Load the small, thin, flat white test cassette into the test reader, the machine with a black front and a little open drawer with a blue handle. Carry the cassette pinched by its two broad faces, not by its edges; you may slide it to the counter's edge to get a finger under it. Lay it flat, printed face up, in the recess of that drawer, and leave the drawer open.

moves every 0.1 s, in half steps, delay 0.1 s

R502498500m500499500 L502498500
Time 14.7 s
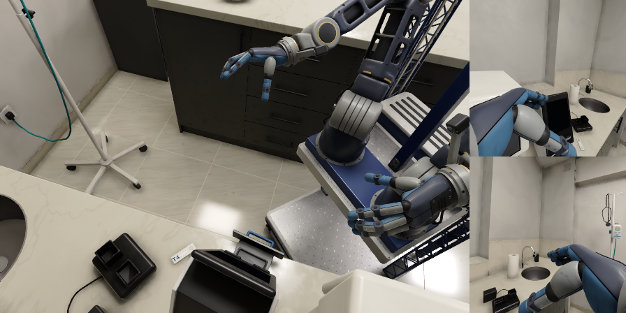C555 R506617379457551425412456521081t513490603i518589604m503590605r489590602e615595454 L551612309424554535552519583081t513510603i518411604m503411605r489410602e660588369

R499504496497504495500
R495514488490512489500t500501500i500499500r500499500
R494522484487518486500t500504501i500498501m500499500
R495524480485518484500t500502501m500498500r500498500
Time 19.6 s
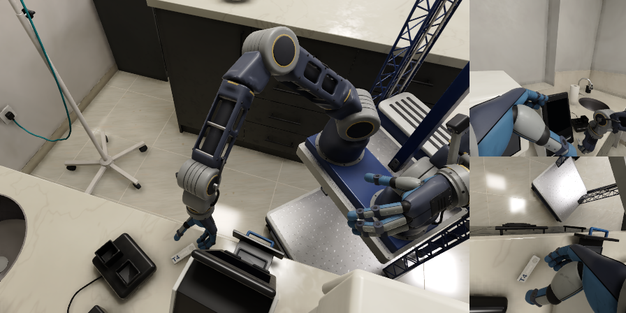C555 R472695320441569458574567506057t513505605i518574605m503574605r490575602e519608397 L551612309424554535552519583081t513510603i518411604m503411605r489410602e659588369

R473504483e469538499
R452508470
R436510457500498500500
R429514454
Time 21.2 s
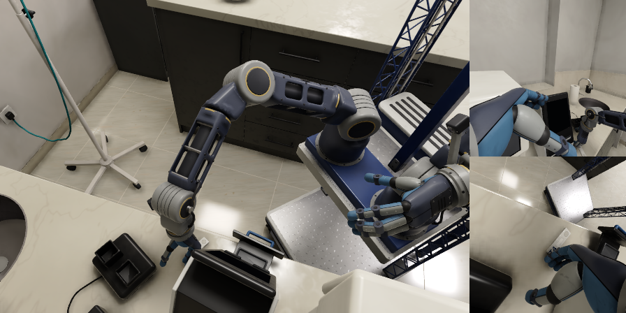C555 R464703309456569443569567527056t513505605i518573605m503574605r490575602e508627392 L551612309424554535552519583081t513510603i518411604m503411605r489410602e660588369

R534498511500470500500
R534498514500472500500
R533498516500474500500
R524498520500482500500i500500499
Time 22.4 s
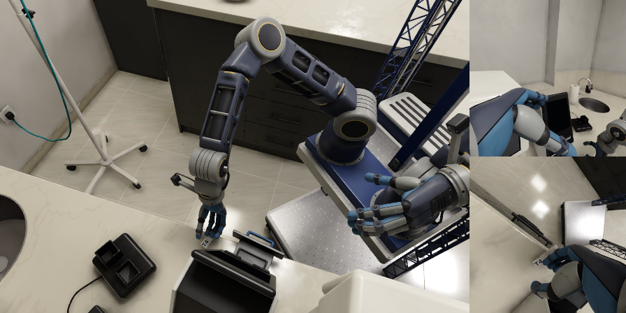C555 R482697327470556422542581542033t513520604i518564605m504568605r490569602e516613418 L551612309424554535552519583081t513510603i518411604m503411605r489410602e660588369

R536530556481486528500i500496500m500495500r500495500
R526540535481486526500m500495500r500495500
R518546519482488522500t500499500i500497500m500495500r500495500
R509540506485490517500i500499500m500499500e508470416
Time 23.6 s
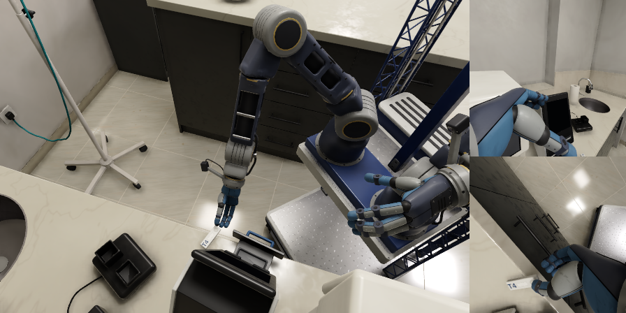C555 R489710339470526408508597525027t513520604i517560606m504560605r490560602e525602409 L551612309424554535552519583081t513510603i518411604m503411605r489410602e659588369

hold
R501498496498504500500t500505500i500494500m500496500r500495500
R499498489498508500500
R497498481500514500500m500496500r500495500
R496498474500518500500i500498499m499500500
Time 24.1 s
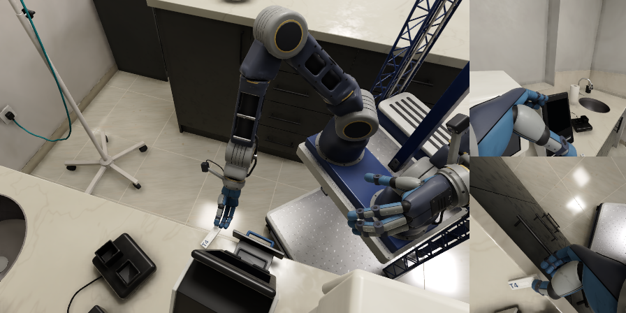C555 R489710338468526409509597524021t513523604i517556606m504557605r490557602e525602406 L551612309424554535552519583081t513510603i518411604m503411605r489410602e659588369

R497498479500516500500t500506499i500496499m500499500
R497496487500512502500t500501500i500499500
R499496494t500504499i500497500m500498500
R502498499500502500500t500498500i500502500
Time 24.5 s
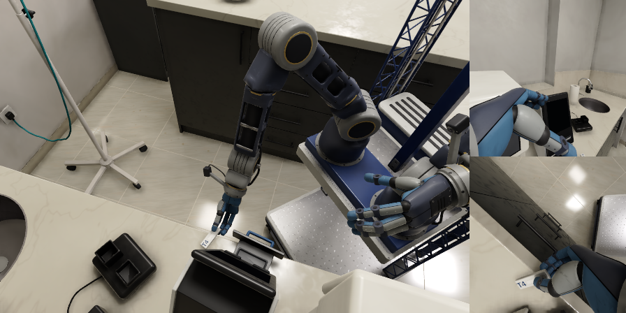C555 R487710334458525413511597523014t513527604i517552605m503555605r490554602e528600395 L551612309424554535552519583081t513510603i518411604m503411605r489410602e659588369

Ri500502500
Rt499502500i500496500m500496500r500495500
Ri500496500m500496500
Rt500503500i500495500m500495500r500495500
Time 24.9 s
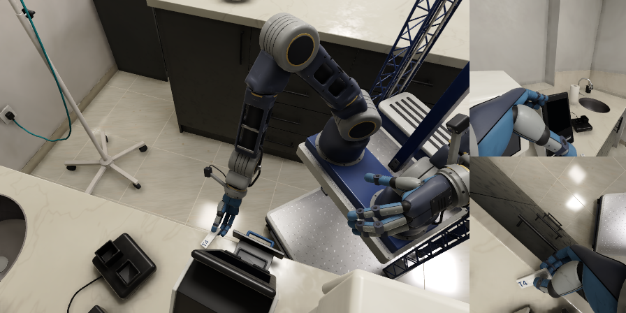C555 R487710333457525413512597522014t513526604i517552605m503554605r490553602e528600394 L551612309424554535552519583081t513510603i518411604m503411605r489410602e659588369

Rt500503500i500495500m500495500r500495500
Rm500495500r500495500
Rt500503500i500495500m500495500r500495500
Rt500498500i500500499m500495500r500495500
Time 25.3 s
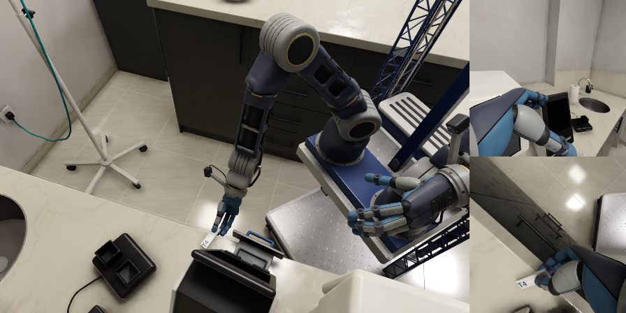C555 R487710333457525413512597522006t512529604i518547606m503548605r490547602e528600394 L551612309424554535552519583081t513510603i518411604m503411605r489410602e659588369

Rt501503499i500497499m500500499r500496500
Rt501509497i500496498m500500499
Rt501513496i500494498m500500499
Rm501498499
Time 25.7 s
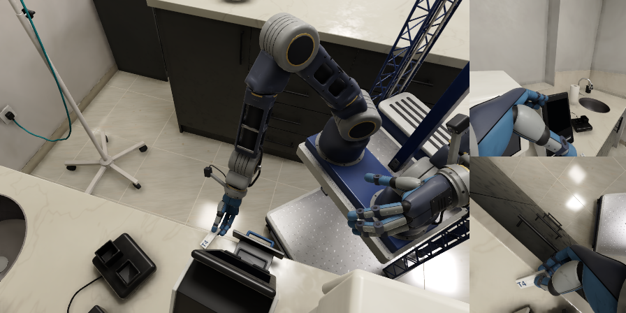C555 R487710333457525413512597522004t513529604i518545605m503546605r490542602e528600394 L551612309424554535552519583081t513510603i518411604m503411605r489410602e659588369

Ri499493498m501497499r500499500
Rm500496498
Ri499493497m500496498
hold
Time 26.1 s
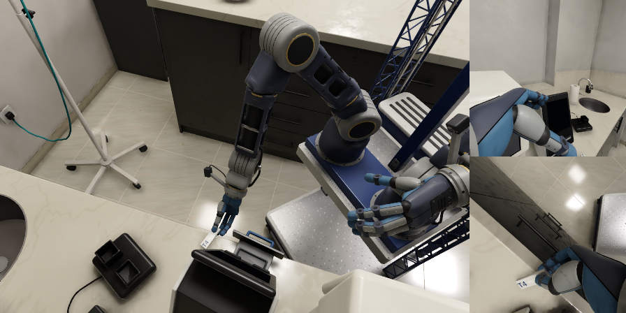C555 R487710333457525413512597522003t513531604i518546606m504547605r490541602e528600394 L551612309424554535552519583081t513510603i518411604m503411605r489410602e659588369

R502496500
R500486500502496500500
R500474500502490500500
R500466498500484500500
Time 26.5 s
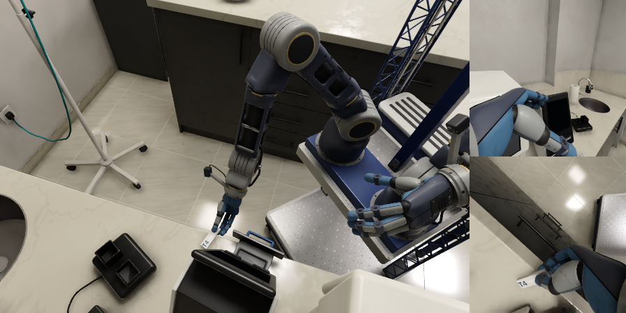C555 R487709333458526413511597523003t513530604i518545605m503546605r490541602e528599395 L551612309424554535552519583081t513510603i518411604m503411605r489410602e659588369

R500464498500476498500
R496470499502472500500
R490476500501470502500e447592650
R490484498500468502500e447614631
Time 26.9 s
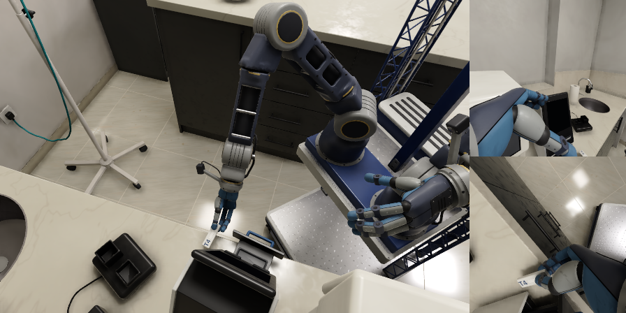C555 R487703333473527408508596526003t513530604i518545605m503546605r490541602e524604417 L551612309424554535552519583081t513510603i518411604m503411605r489410602e659588369

R492486498500464502500e457616599
R492488498501462502500
R494490499502462500500
R495492497502462500500
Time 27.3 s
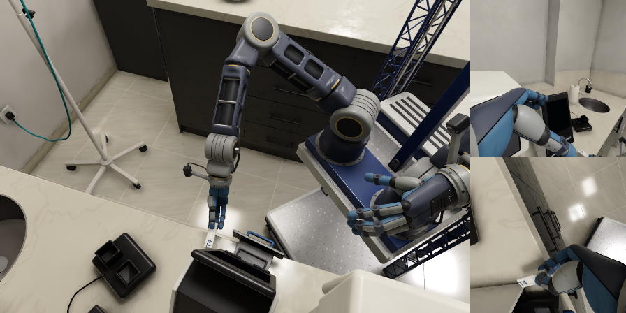C555 R485700332497528404499596528003t513530604i518545605m503546605r490541602e514628439 L551612309424554535552519583081t513510603i518411604m503411605r489410602e660588369

R493492496502464500500
R493492494502464500500
R493492494502464500500
R495492495502462500500
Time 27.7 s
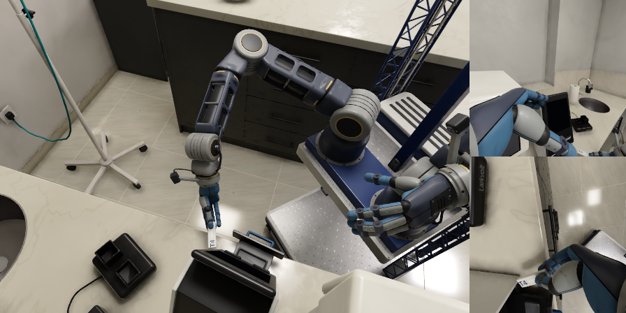C555 R484698332523530407491595528003t513530604i518545605m503546605r490541602e509642441 L551612309424554535552519583081t513510603i518411604m503411605r489410602e660588369

R493492496502462500500
R493490494501464502500
R493490494501464502500
R493492494502464500500
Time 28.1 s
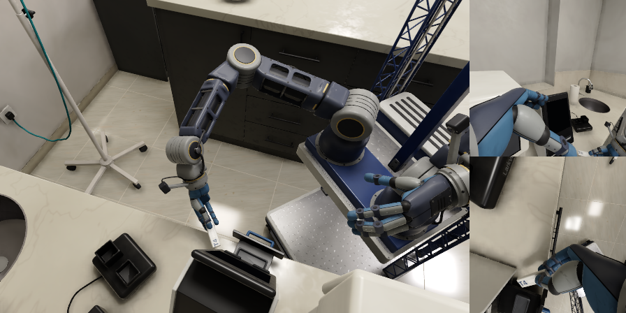C555 R483697331548531418483595526003t513530604i518545605m503546605r490541602e505649435 L551612309424554535552519583081t513510603i518411604m503411605r489410602e660588369

R495492495502466500500
R497492495502470500500
R497494497502478500500
R499494498502486500500
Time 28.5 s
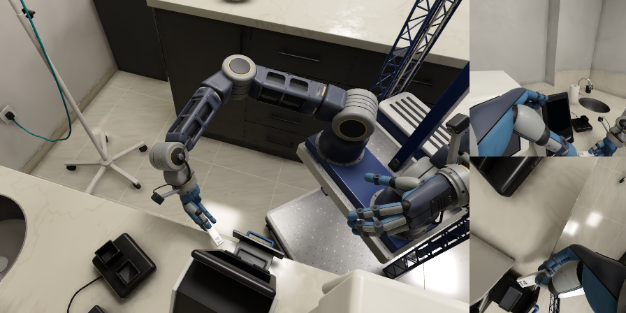C555 R482696330568532434476595522003t513530604i518545605m503546605r490541602e502652426 L551612309424554535552519583081t513510603i518411604m503411605r489410602e660588369

R500496498500492500500
hold
hold
hold
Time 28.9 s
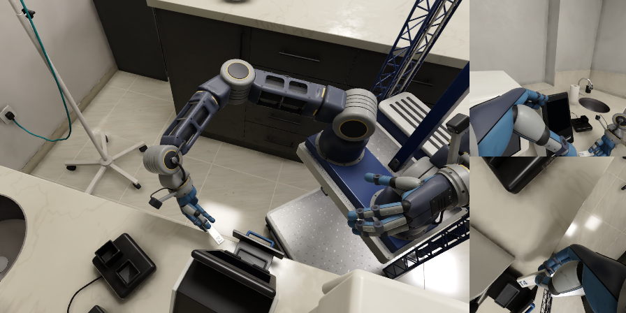C555 R482695330572532439475595521003t513530604i518545605m503546605r490541602e501652423 L551612309424554535552519583081t513510603i518411604m503411605r489410602e660588369

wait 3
R505498495500494500500
R511498488502490500500
R522500479502482499500
R530502470502476499500
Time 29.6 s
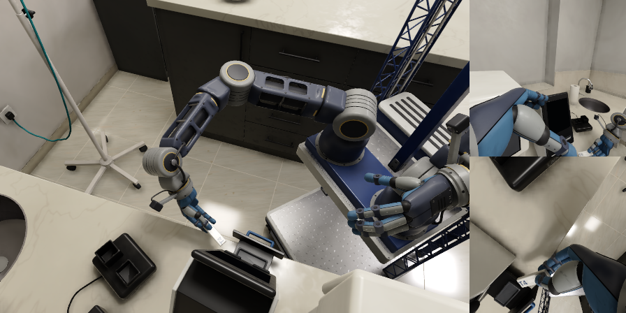C555 R483695329575533442474594520003t513530604i518545605m503546605r490541602e501652421 L551612309424554535552519583081t513510603i518411604m503411605r489410602e660588369

R536502462503470497500
R537502460503468497500
R537504460503468497500
R536504464500472498500
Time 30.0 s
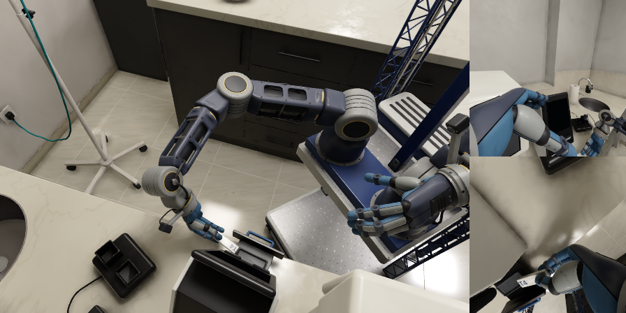C555 R490696322586532460472595516003t513530604i518545605m503546605r490541602e499654409 L551612309424554535552519583081t513510603i518411604m503411605r489410602e660588369

R529510474500482498500
R520514486500492498500
R514514493500496500500
R511510497t501508498i500495499m500498499
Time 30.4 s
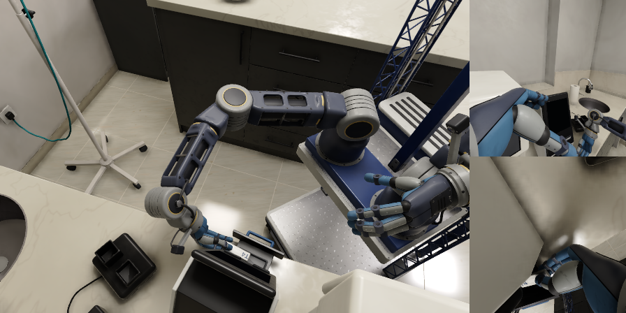C555 R496698316591531473472595513003t513530604i518545605m503546605r490541602e499656400 L551612309424554535552519583081t513510603i518411604m503411605r489410602e660588369

R506506499t500503500i500498500m500499500
Rt500499500i500501500m500501500r500501500
Rt500497500i500503500m500503500r500504500
Rt500495499i500505499m500505499r500506500
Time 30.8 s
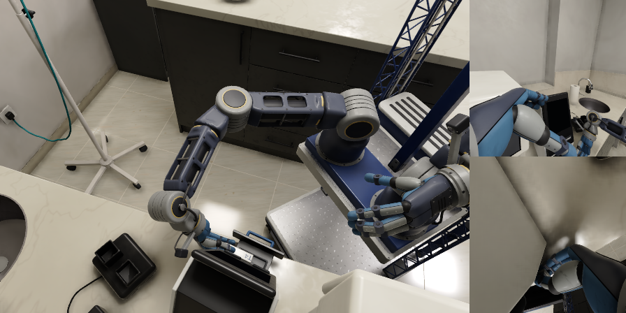C555 R498700315591531474471595513005t512529605i518546606m503547605r490541602e499656400 L551612309424554535552519583081t513510603i518411604m503411605r489410602e660588369

Rt500492500i500510499m500508500r500512500
Rt500496500i500508500
Ri500505500r500509500
Rt500495500i500506500m500506500r500510500
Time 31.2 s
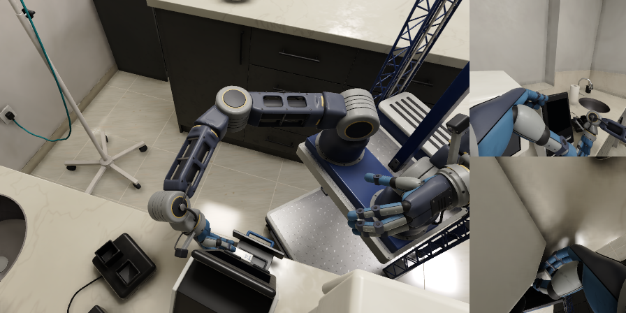C555 R498700316591531474471595513019t512523604i518555605m503554605r490551602e499656400 L551612309424554535552519583081t513510603i518411604m503411605r489410602e660588369

R495494503500504502500t500486500i500514500m500514500r500517500
R490490508500506502500
R485486513498510501500
R485482513497512503500
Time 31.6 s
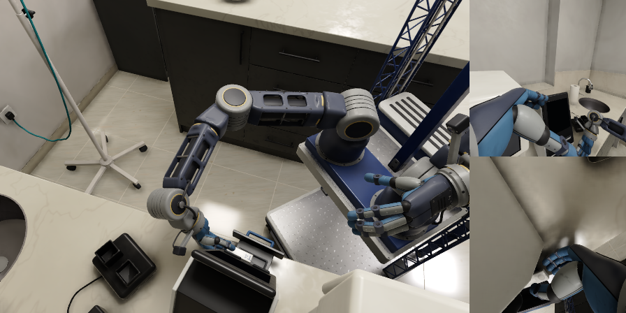C555 R496699316591532472471595513041t512513604i518567605m503566605r490567602e499656401 L551612309424554535552519583081t513510603i518411604m503411605r489410602e660588369

R492474508497512503500
R501470502497510503500
R511474497497508503500
R518482494498506501500
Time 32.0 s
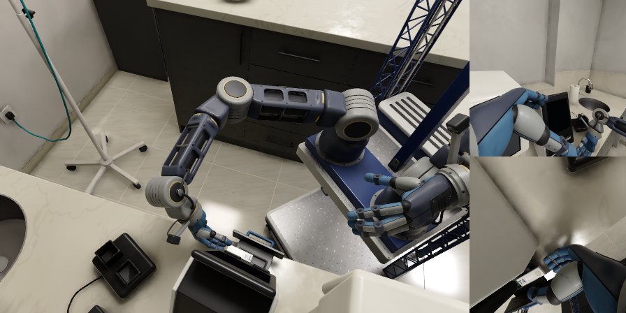C555 R494695317587533463470594514048t512509604i518569605m503569605r490570602e499653406 L551612309424554535552519583081t513510603i518411604m503411605r489410602e660588369

R525490492
R527496490
R528498488
R526500488
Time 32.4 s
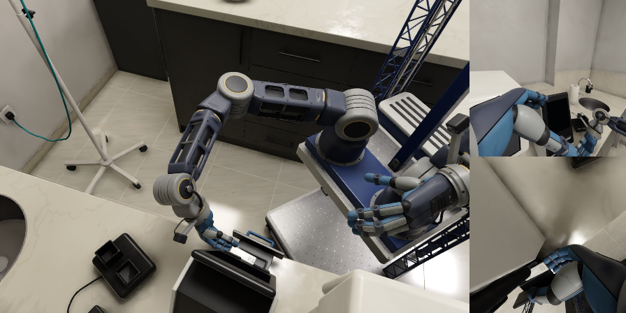C555 R498693316586533461470594514048t512509604i518569605m503569605r490570602e500651407 L551612309424554535552519583081t513510603i518411604m503411605r489410602e660588369

R521498491
R518498494
R511498497
hold
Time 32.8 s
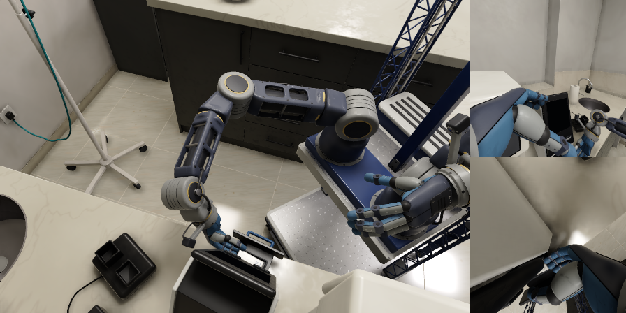C555 R503693313586533461470594514048t512509604i518569605m503569605r490570602e500650407 L551612309424554535552519583081t513510603i518411604m503411605r489410602e660588369

hold
R493494504t500495500i500505500m500506500r500505500
R483488512m500507500
R469476525501506502500t500486500i500514500m500514500r500513500
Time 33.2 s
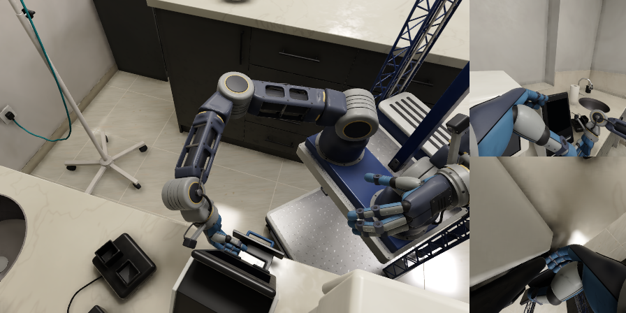C555 R503692313586533461470594514050t512508604i518570605m503570605r490571602e500650407 L551612309424554535552519583081t513510603i518411604m503411605r489410602e660588369

R458464535503512505500t500495500i499504500m500504500r500504500
R454454546504518507500t500487499i499509500m500512500r500513500
R456448553506524510500i500508499m500509500r500510500
R460448554506526510500i500509499
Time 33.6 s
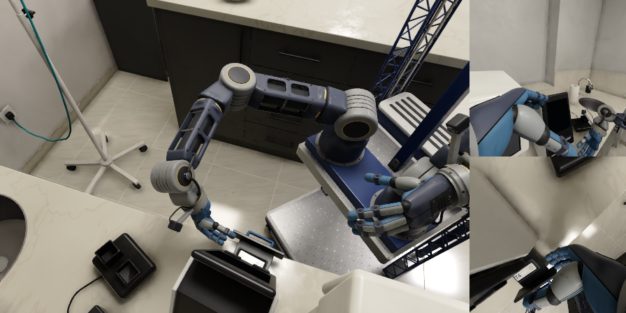C555 R494686320581537455468593518071t512498604i517581606m503581605r490581603e501645412 L551612309424554535552519583081t513510603i518411604m503411605r489410602e660588369

R463454549504524509500
R475466535504516507500
R487480519503510503500
R494490509
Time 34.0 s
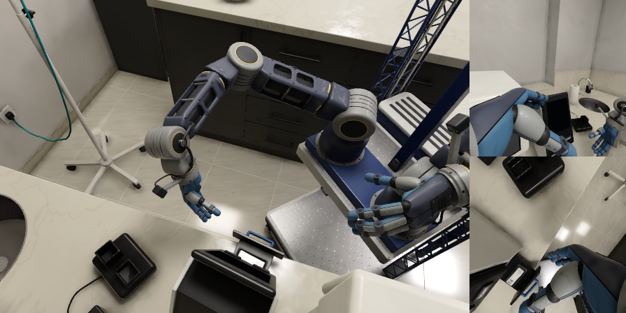C555 R485676330570544443466590527081t512490603i517588605m503589605r490590603e505637421 L551612309424554535552519583081t513510603i518411604m503411605r489410602e660588369

R499494506
R501496502500500502500
hold
hold
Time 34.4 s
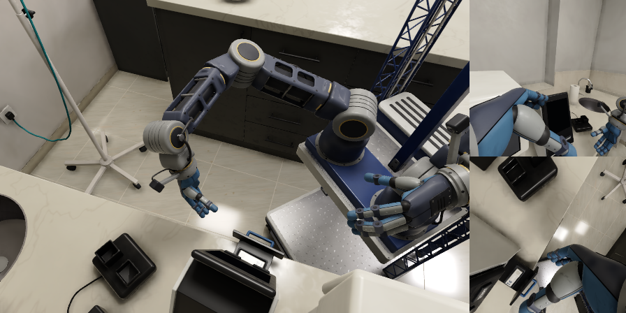C555 R484675331568544442466590528081t512490603i517588605m503589605r490590603e505636422 L551612309424554535552519583081t513510603i518411604m503411605r489410602e660588369

R502498500
hold
hold
hold
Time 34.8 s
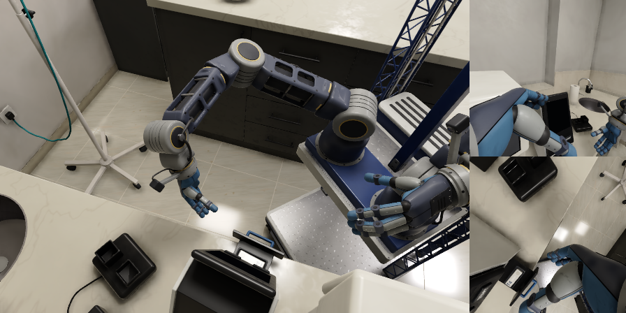C555 R484675331568544442466590528081t512490603i517588605m503589605r490590603e505636422 L551612309424554535552519583081t513510603i518411604m503411605r489410602e660588369

hold
hold
hold
hold
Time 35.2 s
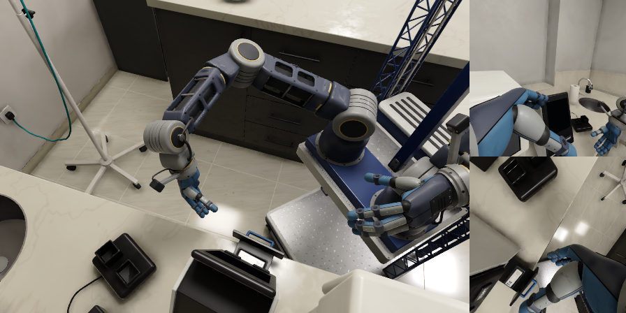C555 R484675331568544442466590528081t512490603i517588605m503589605r490590603e505636422 L551612309424554535552519583081t513510603i518411604m503411605r489410602e660588369

done
